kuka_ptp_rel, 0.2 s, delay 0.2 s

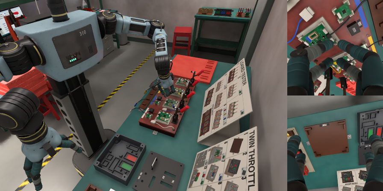R joints 80 79 -73 113 -89 97 123, 418 -359 258, 0 0 -100, 0 100 0, 112, tips 19 -66 131, 19 66 131, -19 66 131, -19 -66 131. L joints 67 54 -85 110 64 -92 33, 435 258 107, 2 23 -97, -92 39 7, 6, tips 19 12 130, 19 -10 130, -19 -11 129, -19 10 129. Torso joints 757. Base. Camera 787 -400 707, -48 60 -64, 81 59 -5

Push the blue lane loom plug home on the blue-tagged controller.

L: PTP_REL {A1 0.42, A2 -0.87, A3 0.39, A4 -2.08, A5 3.40, A6 1.10, A7 -9.06}
L: GRIP(9.7)
L: SET_thumb({thumb_x 0.0, thumb_y 11.8, thumb_z 5.4})
L: SET_index({index_x 0.0, index_y -18.0, index_z 8.3})
L: SET_middle({middle_x 0.0, middle_y -16.7, middle_z 8.3})
L: SET_ring({ring_x 0.0, ring_y 17.0, ring_z 8.3})
